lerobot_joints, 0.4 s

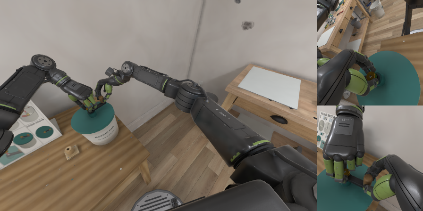R joints 81 0 -75 44 109 -51 -7, 592 155 233, -30 45 -84, 69 71 14, 15, tips 16 32 123, 24 63 125, 7 61 124, -10 43 56, -22 41 51. L joints 80 31 -62 52 107 -107 -92, 542 218 229, -1 -1 -100, 47 88 -1, 17, tips 18 -32 123, 24 -62 124, 6 -66 125, -10 -43 56, -22 -42 51. Torso joints 471. Base. Camera 104 -19 621, 68 -18 -72, -25 -97 0
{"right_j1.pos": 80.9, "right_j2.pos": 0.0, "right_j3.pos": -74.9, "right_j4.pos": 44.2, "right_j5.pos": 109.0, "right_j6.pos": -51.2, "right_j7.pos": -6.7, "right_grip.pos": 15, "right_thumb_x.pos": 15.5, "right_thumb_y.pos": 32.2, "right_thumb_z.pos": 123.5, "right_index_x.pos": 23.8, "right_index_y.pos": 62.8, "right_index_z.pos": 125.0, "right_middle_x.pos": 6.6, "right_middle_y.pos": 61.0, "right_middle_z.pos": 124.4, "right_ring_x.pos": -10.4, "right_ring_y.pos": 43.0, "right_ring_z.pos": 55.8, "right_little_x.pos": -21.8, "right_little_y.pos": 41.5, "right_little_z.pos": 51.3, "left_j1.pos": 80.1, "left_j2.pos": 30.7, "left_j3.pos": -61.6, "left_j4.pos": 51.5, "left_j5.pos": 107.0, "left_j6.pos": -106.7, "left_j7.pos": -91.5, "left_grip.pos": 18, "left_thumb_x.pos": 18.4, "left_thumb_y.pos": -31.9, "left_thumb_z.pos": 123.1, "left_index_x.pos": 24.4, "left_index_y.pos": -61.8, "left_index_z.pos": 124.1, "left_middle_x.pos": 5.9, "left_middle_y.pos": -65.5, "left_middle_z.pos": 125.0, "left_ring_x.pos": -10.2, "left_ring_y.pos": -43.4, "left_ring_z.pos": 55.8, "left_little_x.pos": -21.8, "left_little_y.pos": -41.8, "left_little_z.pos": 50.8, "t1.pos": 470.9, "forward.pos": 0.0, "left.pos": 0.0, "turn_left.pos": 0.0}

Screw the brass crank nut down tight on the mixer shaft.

{"right_j1.pos": 80.8, "right_j2.pos": -0.2, "right_j3.pos": -74.6, "right_j4.pos": 43.7, "right_j5.pos": 109.2, "right_j6.pos": -51.5, "right_j7.pos": -7.3, "right_grip.pos": 0, "right_thumb_x.pos": 15.5, "right_thumb_y.pos": 63.2, "right_thumb_z.pos": 109.5, "right_index_x.pos": 20.9, "right_index_y.pos": 44.9, "right_index_z.pos": 118.0, "right_middle_x.pos": 6.0, "right_middle_y.pos": 50.6, "right_middle_z.pos": 120.4, "right_ring_x.pos": -10.6, "right_ring_y.pos": 43.4, "right_ring_z.pos": 55.4, "right_little_x.pos": -21.2, "right_little_y.pos": 41.3, "right_little_z.pos": 51.9, "left_j1.pos": 81.4, "left_j2.pos": 27.8, "left_j3.pos": -62.7, "left_j4.pos": 47.2, "left_j5.pos": 105.7, "left_j6.pos": -110.4, "left_j7.pos": -98.4, "left_grip.pos": 0, "left_thumb_x.pos": 9.8, "left_thumb_y.pos": -59.3, "left_thumb_z.pos": 111.1, "left_index_x.pos": 22.2, "left_index_y.pos": -52.5, "left_index_z.pos": 120.7, "left_middle_x.pos": 6.1, "left_middle_y.pos": -48.2, "left_middle_z.pos": 117.1, "left_ring_x.pos": -10.5, "left_ring_y.pos": -43.0, "left_ring_z.pos": 55.8, "left_little_x.pos": -21.4, "left_little_y.pos": -41.8, "left_little_z.pos": 50.8, "t1.pos": 470.9, "forward.pos": 0.0, "left.pos": 0.0, "turn_left.pos": 0.0}
